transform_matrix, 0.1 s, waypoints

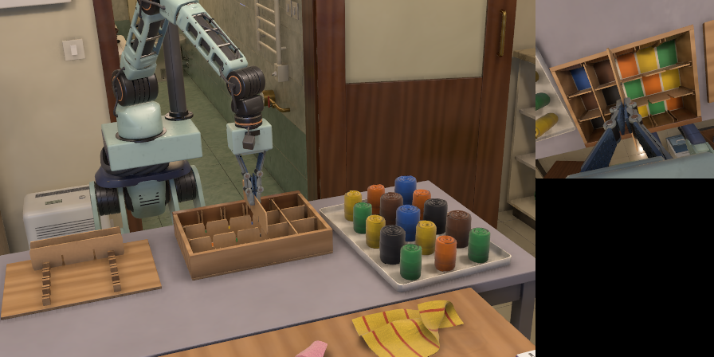R 529 198 128, 0 0 -100, -2 -100 0, 2. Base. Camera 1978 -191 801, -88 26 -39, 30 95 -5
matrix: 1.000 -0.023 0.001 0.529 -0.023 -1.000 0.004 0.198 0.001 -0.004 -1.000 0.128; gripper: 0.002
base: 0.000 0.000 0.000

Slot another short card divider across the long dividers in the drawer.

matrix: 1.000 -0.027 0.008 0.528 -0.027 -1.000 0.002 0.198 0.007 -0.002 -1.000 0.116; gripper: 0.000
base: 0.001 0.000 0.001
